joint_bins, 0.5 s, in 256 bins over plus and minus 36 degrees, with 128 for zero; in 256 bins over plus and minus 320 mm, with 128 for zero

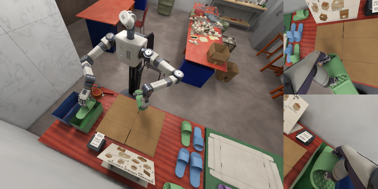R joints 64 19 -64 83 30 -72 50, 689 -38 253, 13 2 -99, 98 13 13, 54, tips 16 15 124, 21 84 125, 4 83 125, -12 85 122, -27 81 110. L joints 67 78 -67 111 82 -91 80, 435 378 273, -37 -40 -84, -57 -62 54, 51, tips 16 -14 124, 21 -81 125, 4 -79 125, -12 -84 122, -27 -77 109. Torso joints 790. Base. Camera 940 547 1141, -55 -20 -81, -48 87 11

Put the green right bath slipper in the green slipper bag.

100 123 120 100 104 169 131 90 128 133 127 128 125 128 128 126 128 128 126 128 128 127 128 128 128 128 128 128 128 128 94 127 128 128 128 128 128 128 128 128 127 128 128 128 128 128 128 128 128 128
